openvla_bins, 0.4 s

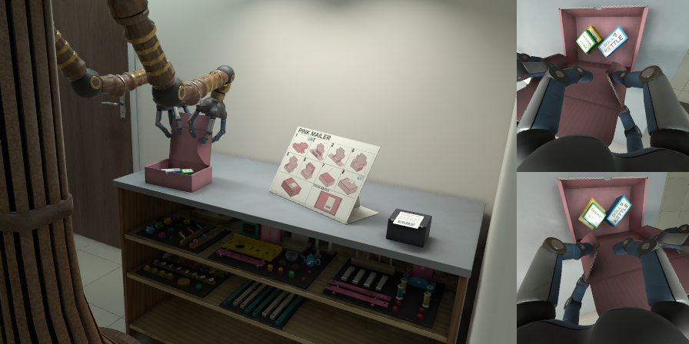R -238 -152 1933, -35 88 32, -22 -41 89, 57, tips 0 -39 179, 38 0 179, 0 38 179, -38 0 179. L -360 -176 1989, 20 98 6, -92 20 -35, 58, tips 0 39 179, 39 0 179, 0 -39 179, -39 0 179. Base. Camera 1447, 4 -96 -29

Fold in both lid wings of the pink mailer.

124 127 131 132 117 129 54 128 127 128 115 128 128 128 115 128 141 128 128 133 129 127 126 139 126 53 128 128 128 115 128 128 128 139 128 141 128 128 128 128 128
